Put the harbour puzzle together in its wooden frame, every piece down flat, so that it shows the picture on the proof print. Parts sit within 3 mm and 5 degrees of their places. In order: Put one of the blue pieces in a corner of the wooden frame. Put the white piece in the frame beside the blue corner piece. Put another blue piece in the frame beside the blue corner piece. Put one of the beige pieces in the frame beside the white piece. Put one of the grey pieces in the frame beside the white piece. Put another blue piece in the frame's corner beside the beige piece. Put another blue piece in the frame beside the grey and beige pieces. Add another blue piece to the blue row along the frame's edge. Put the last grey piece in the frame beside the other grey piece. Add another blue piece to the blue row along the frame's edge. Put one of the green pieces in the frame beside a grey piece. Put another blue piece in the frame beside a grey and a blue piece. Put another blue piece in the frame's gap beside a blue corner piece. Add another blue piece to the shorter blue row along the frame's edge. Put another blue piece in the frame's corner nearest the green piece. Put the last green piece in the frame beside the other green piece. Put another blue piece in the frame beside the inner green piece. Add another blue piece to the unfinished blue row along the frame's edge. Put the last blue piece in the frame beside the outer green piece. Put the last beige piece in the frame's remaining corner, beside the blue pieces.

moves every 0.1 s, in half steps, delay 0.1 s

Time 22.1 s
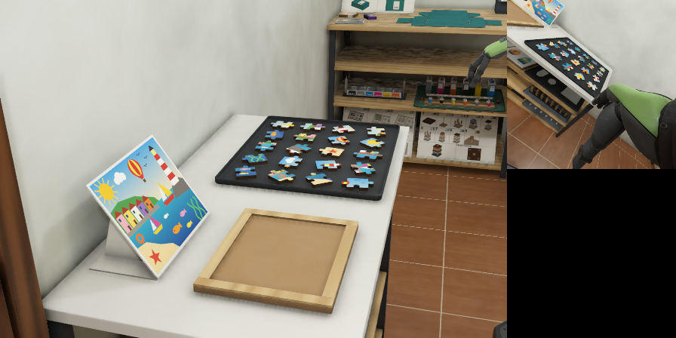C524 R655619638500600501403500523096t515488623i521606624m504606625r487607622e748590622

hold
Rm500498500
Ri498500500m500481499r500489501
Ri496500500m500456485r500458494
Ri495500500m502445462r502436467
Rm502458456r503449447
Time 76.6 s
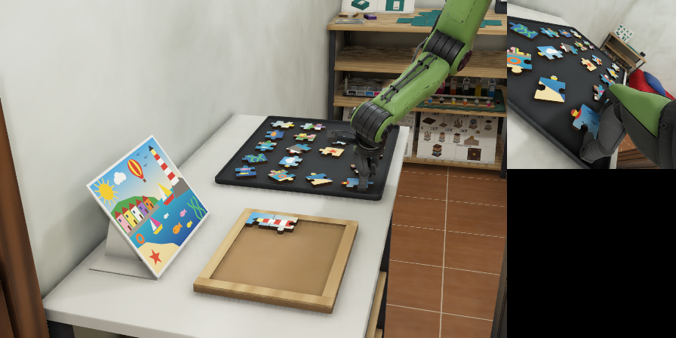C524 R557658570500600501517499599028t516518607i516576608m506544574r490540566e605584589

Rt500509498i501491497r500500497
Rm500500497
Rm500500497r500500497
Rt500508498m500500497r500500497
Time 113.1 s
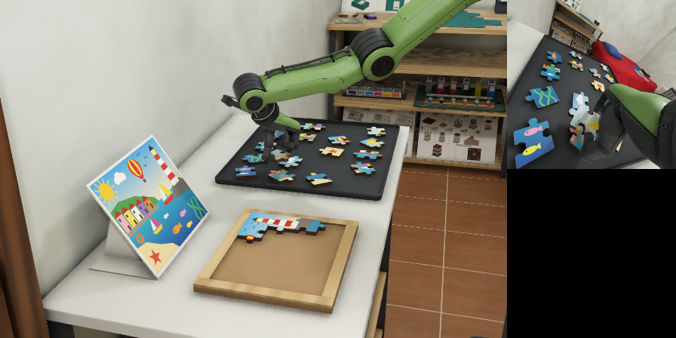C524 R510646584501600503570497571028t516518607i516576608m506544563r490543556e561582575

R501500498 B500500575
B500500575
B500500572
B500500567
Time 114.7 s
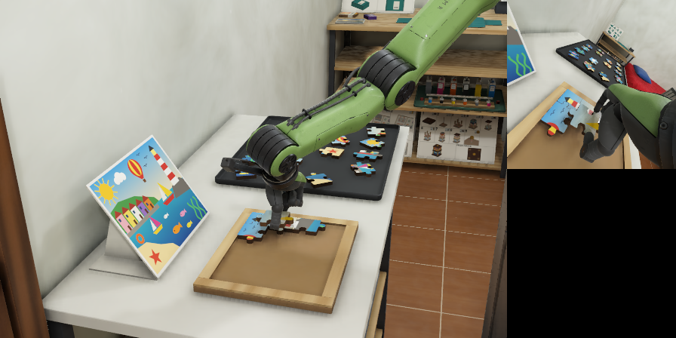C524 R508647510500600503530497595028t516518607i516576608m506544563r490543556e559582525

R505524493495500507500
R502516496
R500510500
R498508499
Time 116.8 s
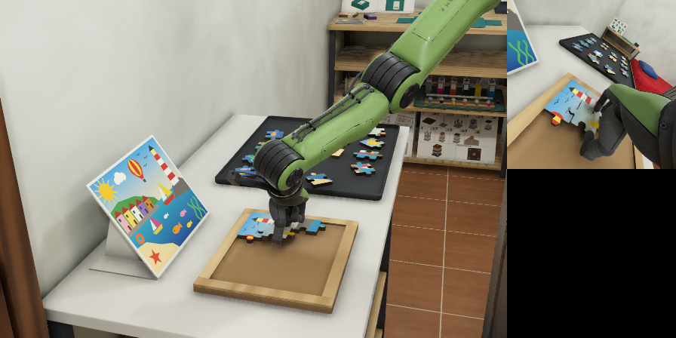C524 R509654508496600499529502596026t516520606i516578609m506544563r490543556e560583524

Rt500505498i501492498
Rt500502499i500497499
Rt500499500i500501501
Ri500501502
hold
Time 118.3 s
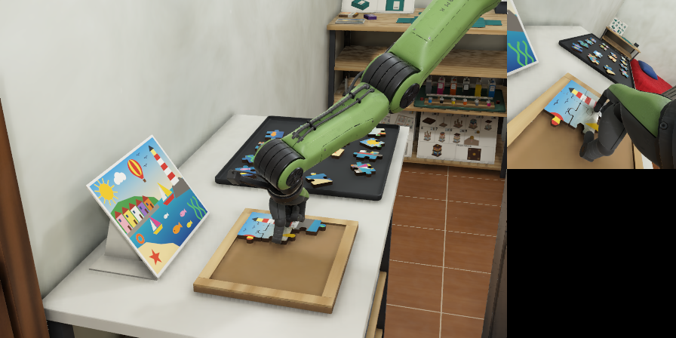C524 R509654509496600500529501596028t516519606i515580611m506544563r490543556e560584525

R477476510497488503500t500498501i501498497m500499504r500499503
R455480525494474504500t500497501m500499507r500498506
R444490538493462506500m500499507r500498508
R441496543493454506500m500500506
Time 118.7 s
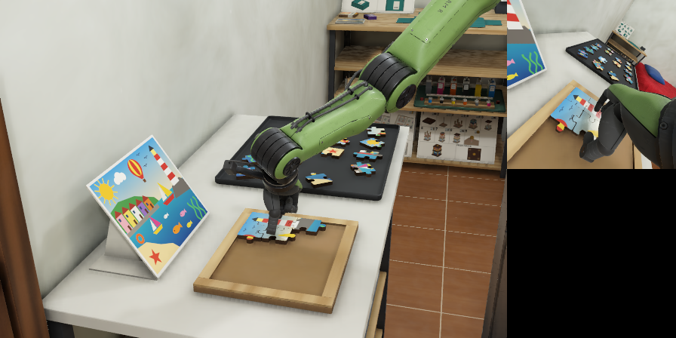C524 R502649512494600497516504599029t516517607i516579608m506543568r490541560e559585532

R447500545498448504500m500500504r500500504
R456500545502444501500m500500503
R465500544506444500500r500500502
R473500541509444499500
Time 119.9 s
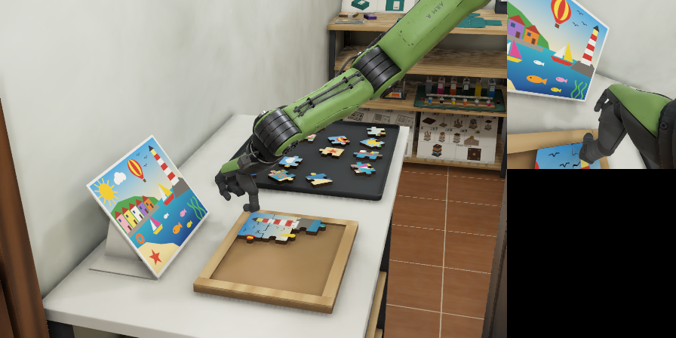C524 R486650532498600503434496575030t516516607i516579608m506543574r490540566e560588559

hold
B500500493
B500500480
B500500464
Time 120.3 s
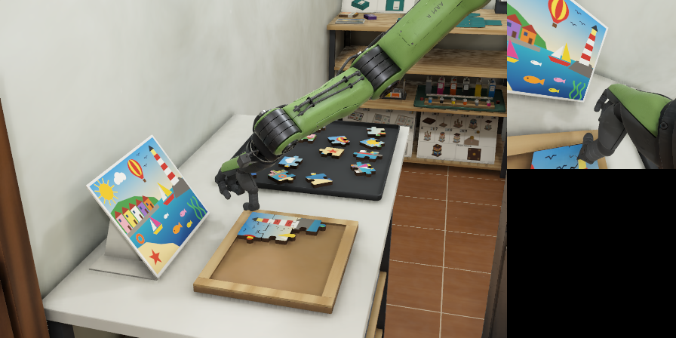C524 R486649534498600503435496576030t516516607i516579608m506543574r490540566e560588559

R501502503 B500500450
R500502504 B500500439
B500500433
R500498500500502500500 B500500430
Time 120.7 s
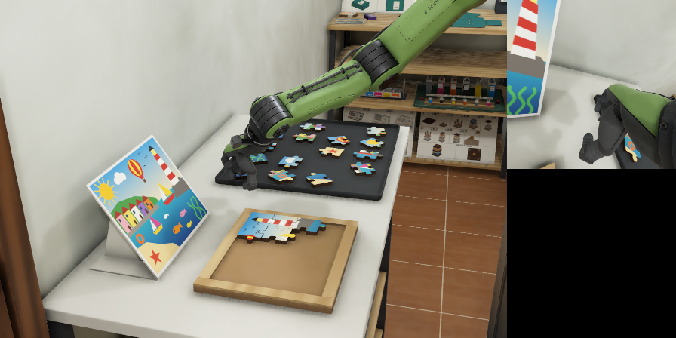C524 R487650563498600504448496586030t516516607i516579608m506543574r490540566e563588574

B500500430
B500500435
B500500443
B500500453
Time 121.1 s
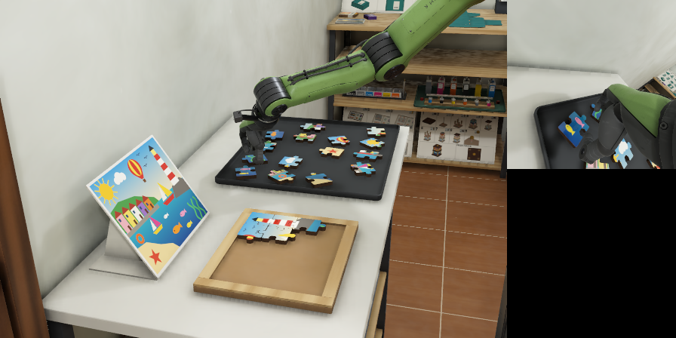C524 R494650599499600504468496595030t516516607i516579608m506543574r490540566e571588594

R501500498 B500500467
B500500483
R500498496500498500500
hold
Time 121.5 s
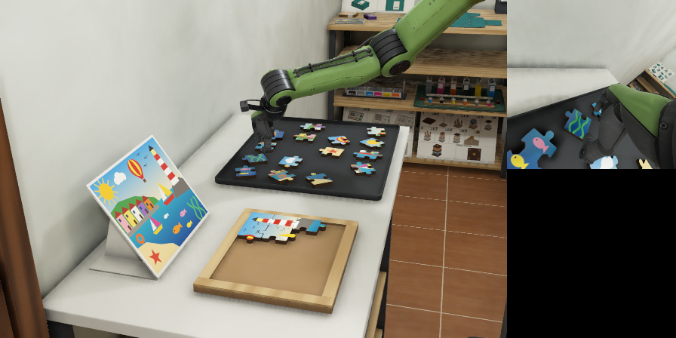C524 R499650613499600504475496597030t516516607i516579608m506543574r490540566e577588603

hold
hold
hold
R500518504498500499500t499497502i499502502
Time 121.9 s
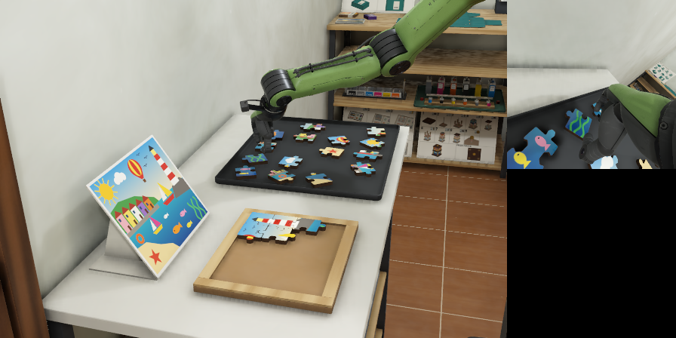C524 R499650612499600504475496597030t516516607i516579608m506543574r490540566e577588603

R501534509496500498500
R500534506
R499526502497500501500
R500516500497500501500
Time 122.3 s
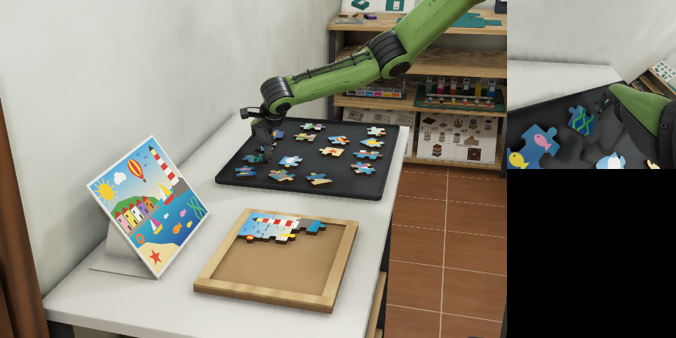C524 R499656613500600501475499597034t516513609i515581610m506543574r490540566e577588601

R500508500
R500504500
hold
R502500501
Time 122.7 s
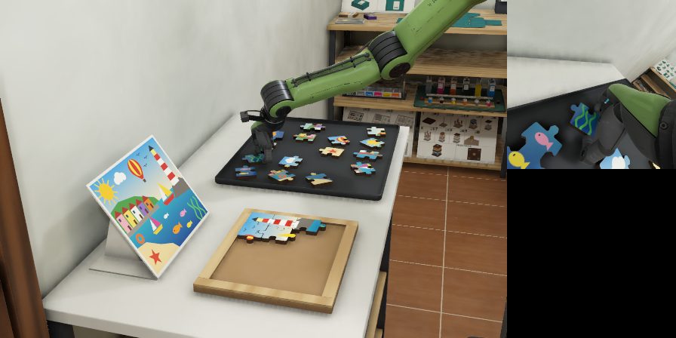C524 R499658613500600501475499597034t515513609i515581610m506543574r490540566e576589601

hold
Rt501504497i501495497
Rt501505497
Rt501505498i501495498
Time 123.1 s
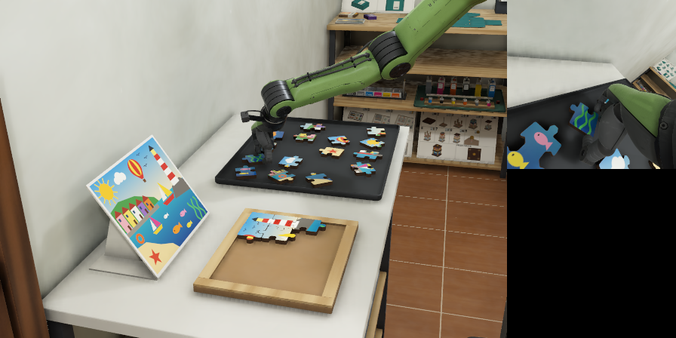C524 R499658613500600501475499597029t516517607i516577608m506543574r490540566e577589601

R498500499t500505499i500495500
Rt500501500i500499500
Rt500504499i501496499m500500499r500500499
R501500498t500507498i501493497m500500497r500500497
Rt500509498i501492497
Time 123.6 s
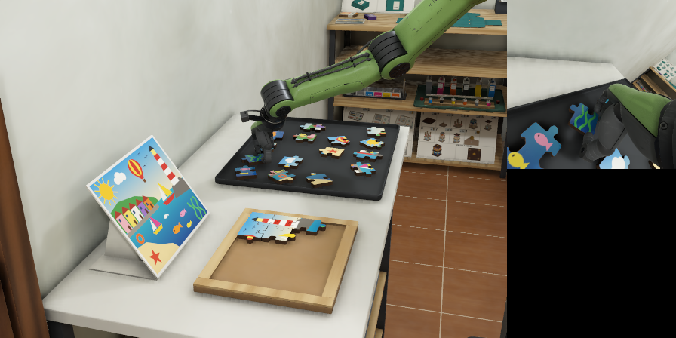C524 R499658613500600501475499597027t516517607i516576608m506543574r490540566e576589601

Ri501491497m500500497r500500497
Rm500500497r500500497
R500500500m500500497
Rm500500497r500500497
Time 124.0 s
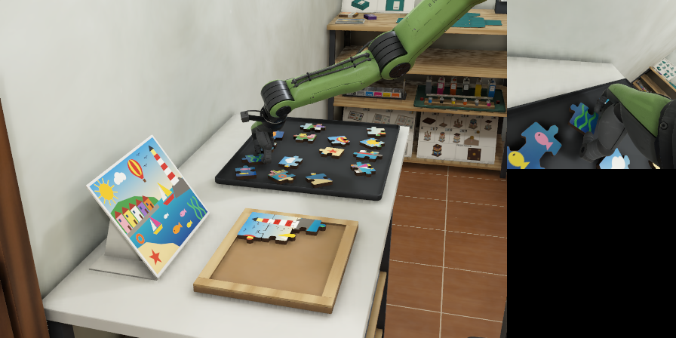C524 R499658613500600501475499597027t517518607i516576608m506543569r490540562e577589601

hold
Rm500500497r500501497
hold
hold
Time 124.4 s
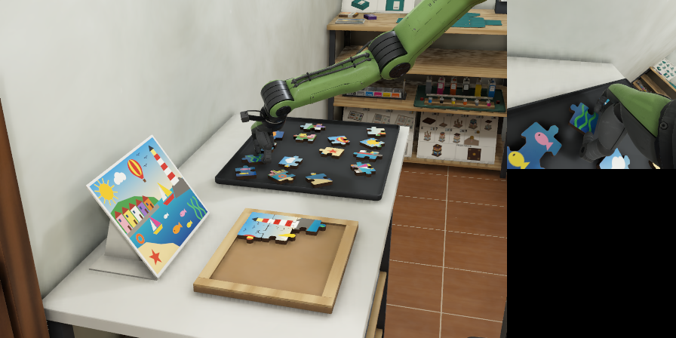C524 R499658613500600501475499597027t516518607i516576608m506543565r490541558e577589601

R501500503m500501498r500501498
hold
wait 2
R502494501
R504488500502500501500
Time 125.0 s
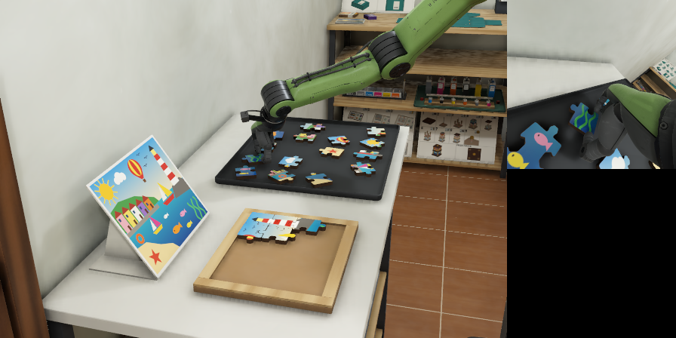C524 R499657614500600501475499597027t516518607i516576608m506544563r490542556e577589601

R504478502504500500500
R503470499504498500500
R510464491506494502500
R526462485507488505500
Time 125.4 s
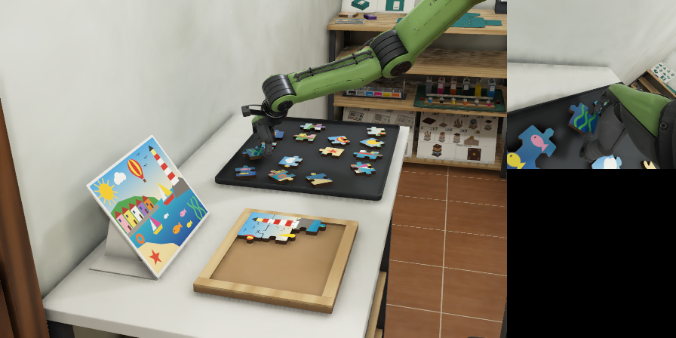C524 R500651613499600505473495596027t516518607i516576608m506544563r490542556e579588605

R557470476509482506500
R586482468507476503500
R609494465504472502500
R620498465500472500500
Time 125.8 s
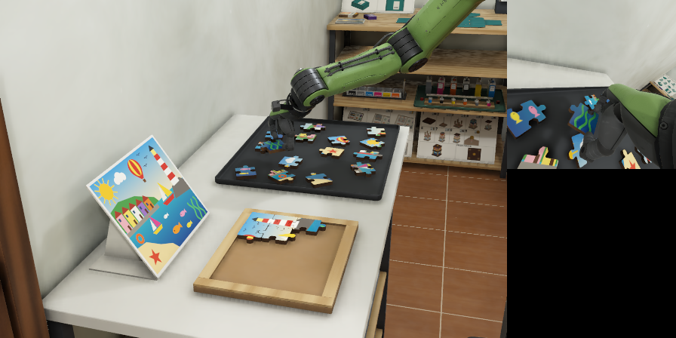C524 R518646607494599509457490590027t516518607i516576608m506544563r490542556e594588618

R617502468497476497500
R604504473494480493500
R584504478494484493500
R561504484495490496500
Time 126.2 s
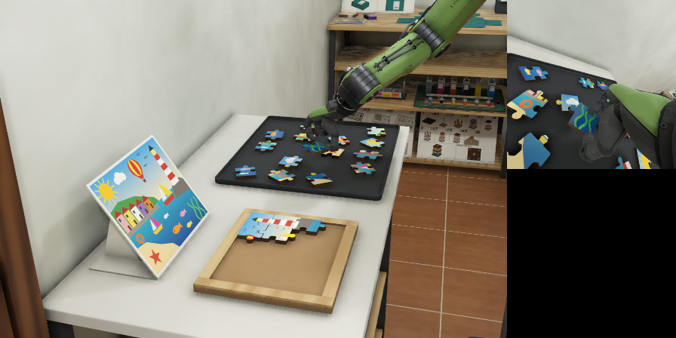C524 R540646602496600505443493582027t516518607i516576608m506544563r490542556e608583630

R534504490497496497500
hold
hold
hold
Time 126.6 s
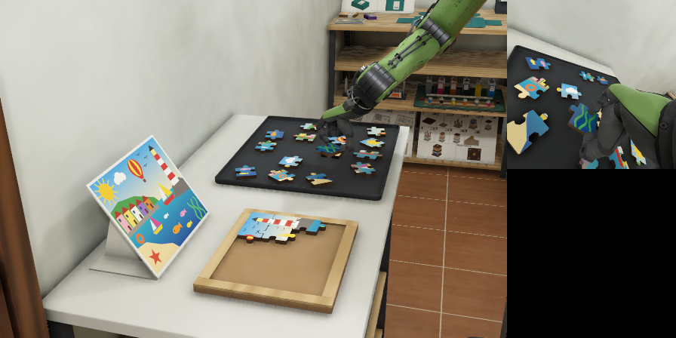C524 R545646600497600504441495581027t516518607i516576608m506544563r490542556e611583631

hold
hold
B500500502
B500500511
B500500525
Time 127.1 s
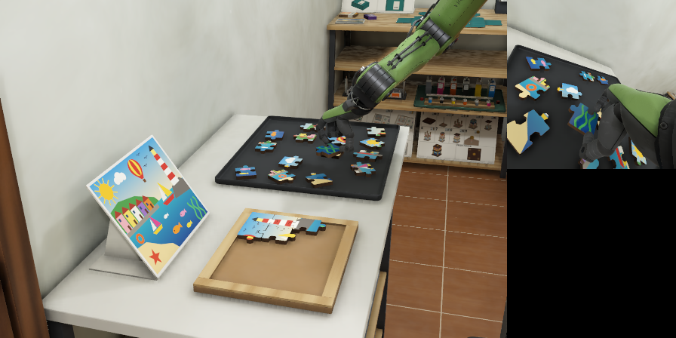C524 R544646599497600504440495580027t516518607i516576608m506544563r490542556e610583630

R499498497 B500500539
B500500549
R499500497 B500500558
B500500566
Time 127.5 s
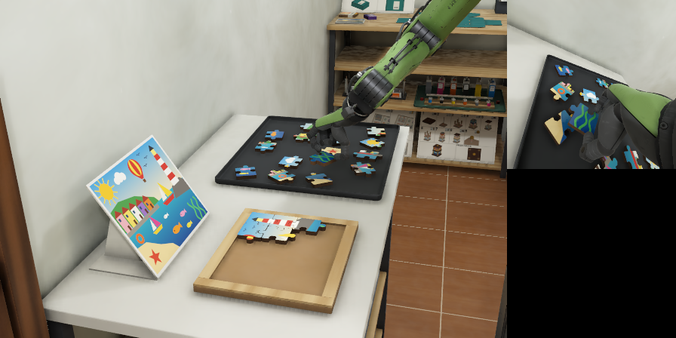C524 R537646581497600503430495571027t516518607i516576608m506544563r490542556e598583622

R501500498500498500500 B500500572
B500500574
B500500574
B500500572
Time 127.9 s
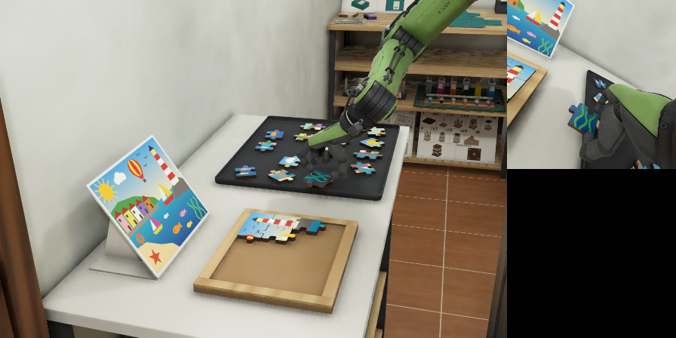C524 R532646556496600502417496555027t516518607i516576608m506544563r490542556e586583610

B500500568
B500500562
B500500553
B500500543
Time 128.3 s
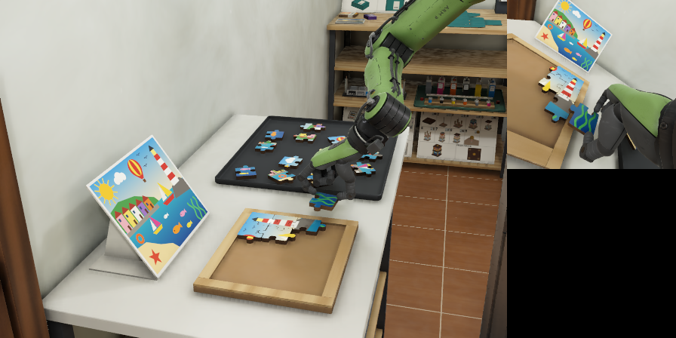C524 R533646527496600502407495535027t516518607i516576608m506544563r490542556e572583589

B500500531
B500500518
R501500503
hold
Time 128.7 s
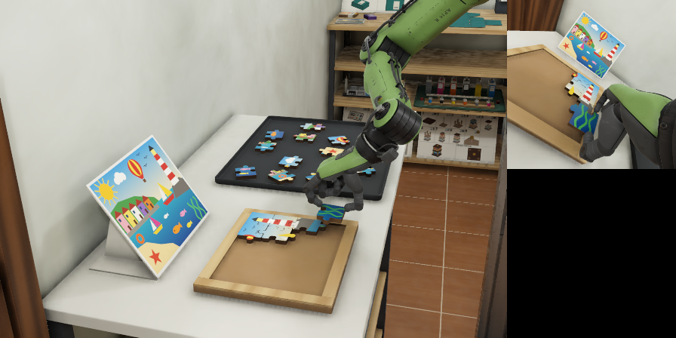C524 R534646519496600501405495529027t516518607i516576608m506544563r490542556e569583583

R499500502
hold
R500500500500502500500
hold
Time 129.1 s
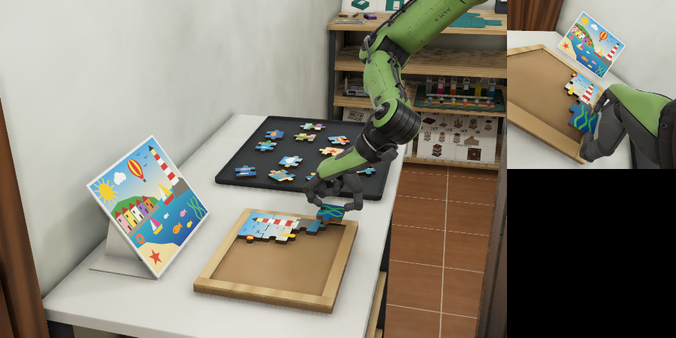C524 R534646519496600501405495530027t516518607i516576608m506544563r490542556e569583583

hold
R502514494494498498500
R502526490491494496500
R501524492493496495500
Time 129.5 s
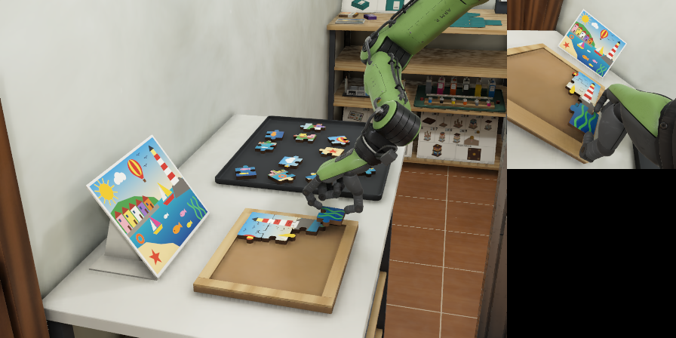C524 R534649519497600499404497529027t516518607i516576608m506544563r490542556e570583584

R502518496
R501512498
R500508500
R500506500
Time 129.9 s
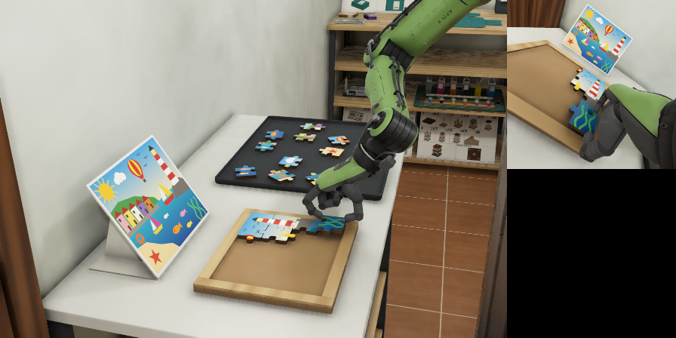C524 R534652518499600497404500528027t516518607i516576608m506544563r490542556e572585583

R500504500498500499500
R500504500
R500504500
R502504501
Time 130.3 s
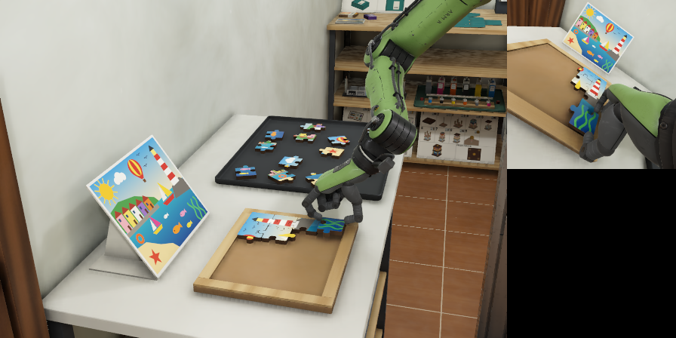C524 R534653518499600496404500528027t516518607i516576608m506544563r490542556e572585583

R502504501
hold
R500502500
R500502500
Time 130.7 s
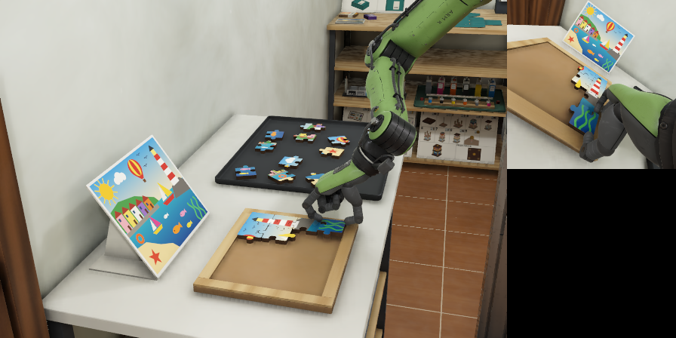C524 R534654518500600496404501528027t516518607i516576608m506544563r490542556e572585583

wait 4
R501500498500500500500
hold
hold
hold
Rt500504499i501495499
Rt499500500i500499500
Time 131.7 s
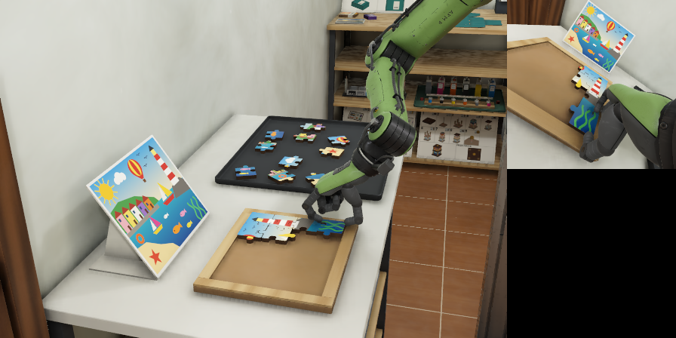C524 R534654518500600496404501528027t516518607i516576608m506544563r490542556e572585583

Rt500498500i500502500
Rt500498501
Rt500498501i500503500m500500501
Rt500499500i500501500m500499505r500499505
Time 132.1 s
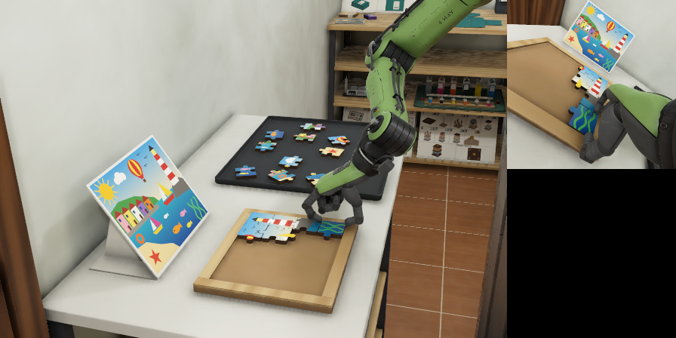C524 R534654518500600496404501528030t516516608i516578608m506544563r490542556e572585583

Rm500499507r500498506
Rm500499507r500498508
Rm500500506
Rr500500503
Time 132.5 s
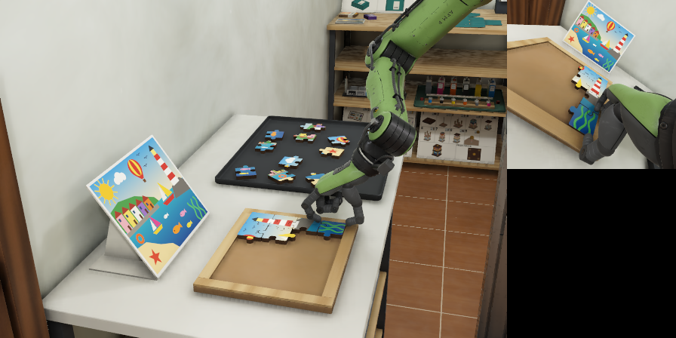C524 R534654518500600496404501528030t516516607i516579608m506543571r490540563e572585583

Rr500500502
R502496501
R502484501e500484500
R500468500e501468498
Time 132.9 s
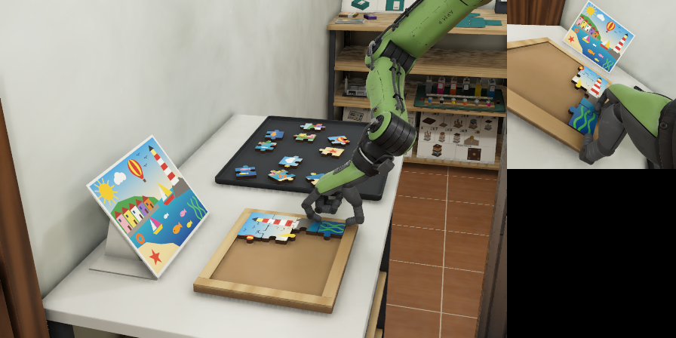C524 R535654518500600496404501528031t516516607i516579608m506543574r490540566e572585583

R500454500e498458499
R500446500e496454500
R500448500e497454501
R500454500501500498500e500456500
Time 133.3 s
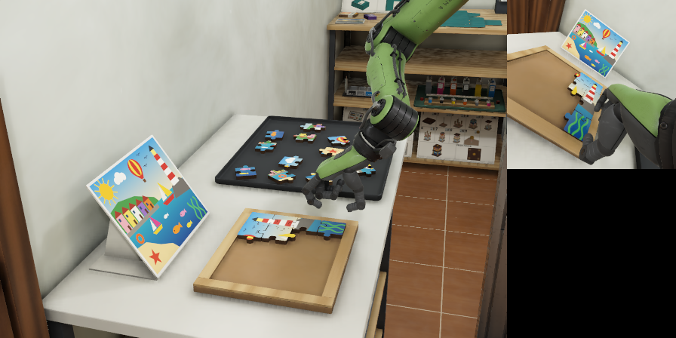C524 R535645518499600496404500528031t516516607i516579608m506543574r490540566e572576583

R500458500e500458500
R500464500e503460499
R500476500e503470499
hold
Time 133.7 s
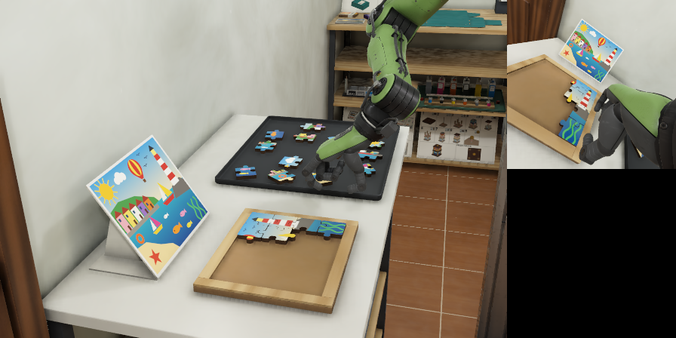C524 R535635518500600496404501528031t516516607i516579608m506543574r490540566e572567583

hold
hold
hold
hold
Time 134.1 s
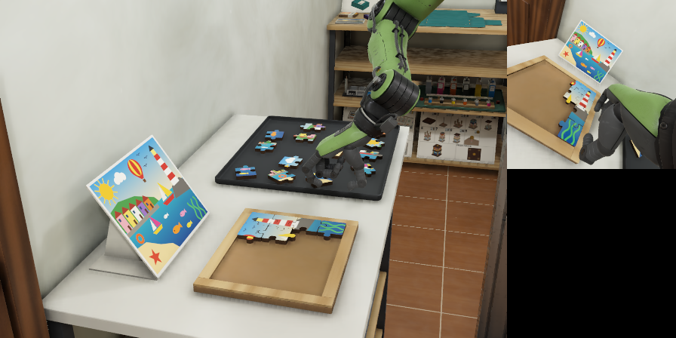C524 R535634518500600496404501528031t516516607i516579608m506543574r490540566e573566583

R506508507500512500500
R512516513499526497500
R517522516499536497500
R521526517499542497500
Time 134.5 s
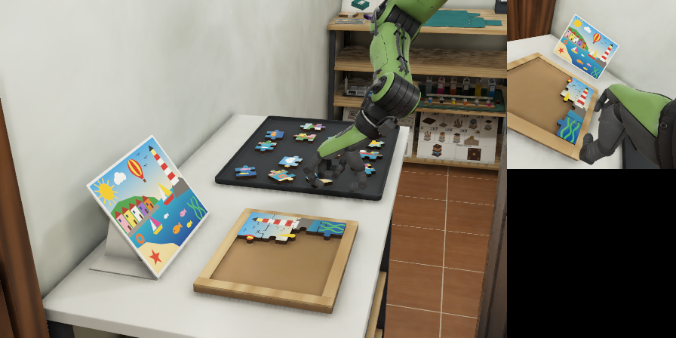C524 R536636519501600496407502537031t516516607i516579608m506543574r490540566e574567582

R524528521501546498500
R526528521503550499500
R528528520503550499500
R531528519504548500500
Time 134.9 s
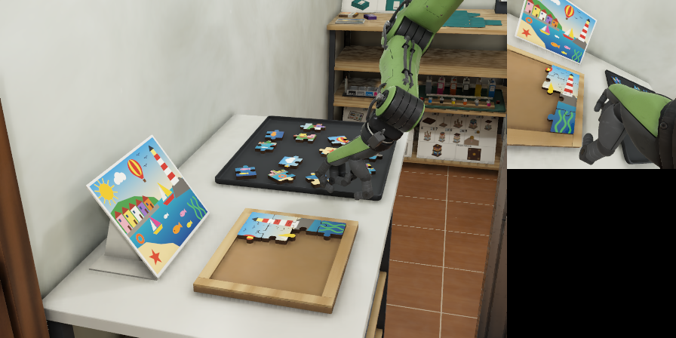C524 R541642524501600495426504567031t516516607i516579608m506543574r490540566e580574577

R529526518506546502500
R526524515507540503500
R523518512506532502500
R518512509506524502500
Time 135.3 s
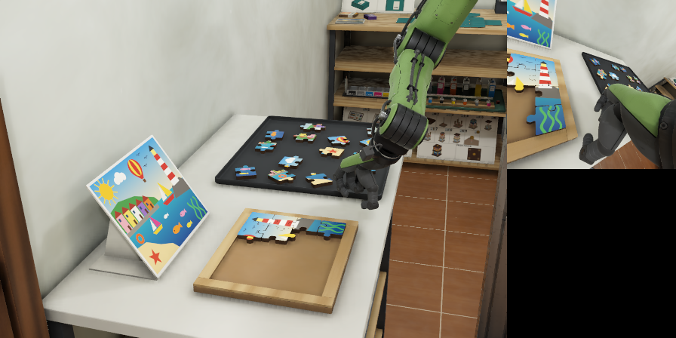C524 R548649528498600500455499589031t516516607i516579608m506543574r490540566e587580570

R510506506504512502500
hold
R500500500500500500500
hold
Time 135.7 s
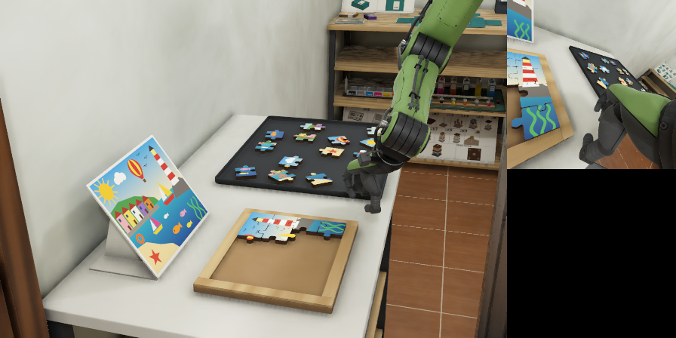C524 R549650529497600502463497593031t516516607i516579608m506543574r490540566e587581569

hold
B500500494
B500500484
B500500471
B500500461
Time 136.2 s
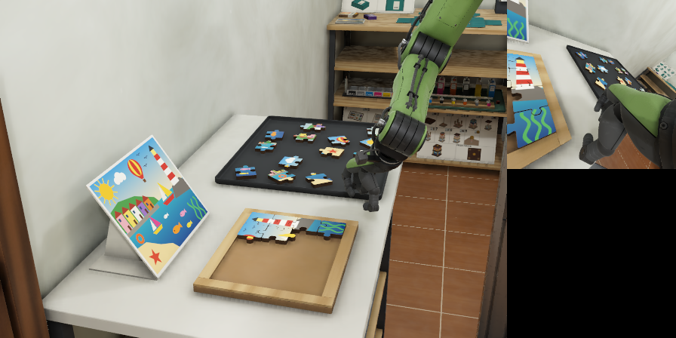C524 R549650532498600502466497594031t516516607i516579608m506543574r490540566e588581571

B500500451
B500500442
B500500435
R501500503 B500500430
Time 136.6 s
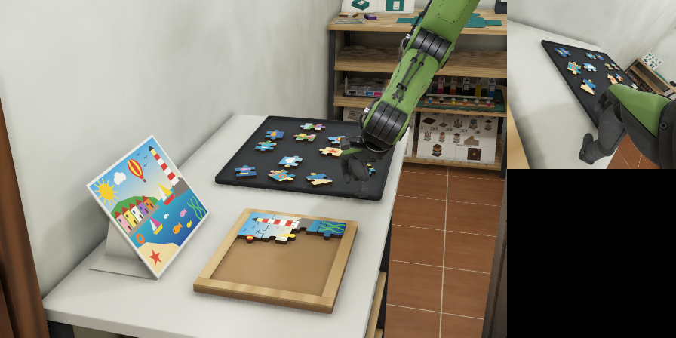C524 R549650554498600502484497599031t516516607i516579608m506543574r490540566e595581585

B500500425
B500500423
B500500423
B500500424
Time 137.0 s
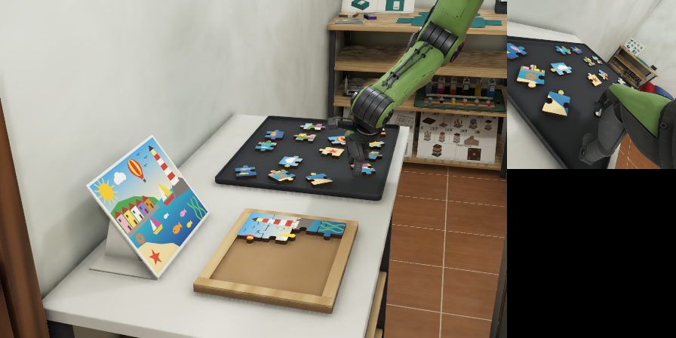C524 R554650580498600503507497600031t516516607i516579608m506543574r490540566e606581599

B500500427
B500500432
B500500438
B500500446
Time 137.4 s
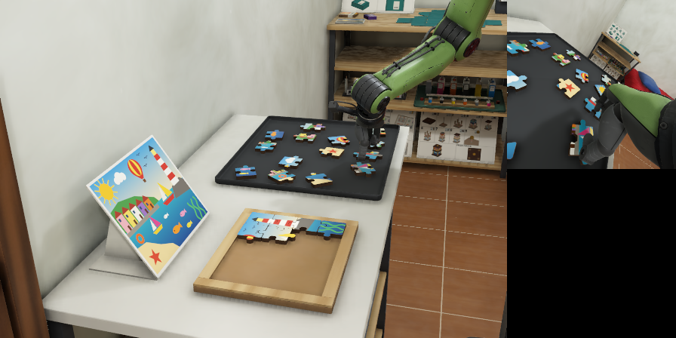C524 R563650600499600503525497597031t516516607i516579608m506543574r490540566e616581608

B500500456
B500500466
R499500497 B500500477
B500500488
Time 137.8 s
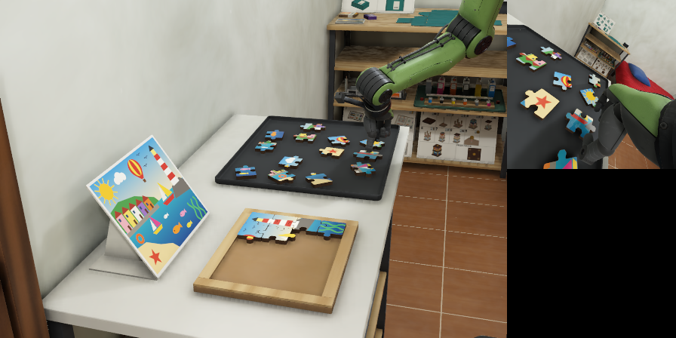C524 R571650612499600503537497593031t516516607i516579608m506543574r490540566e625581614

R498498499
R498498499
hold
hold
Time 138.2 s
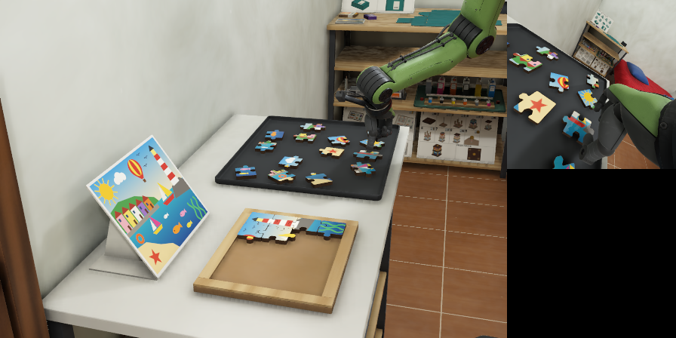C524 R571650613499600503539497592031t516516607i516579608m506543574r490540566e627581615

R500502500t499499501i499501502
R499516497498500499500t499498502i499502502
R497530497496500498500
R497532497496500500500
R501526498496500500500
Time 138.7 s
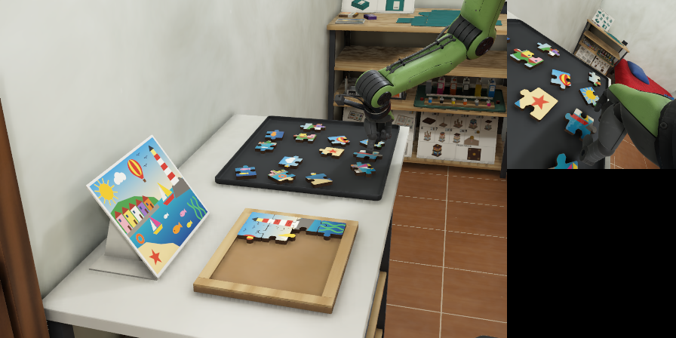C524 R571654612500600501539499592033t515514609i515580610m506543574r490540566e626582612

R502518501
R500510500
hold
hold
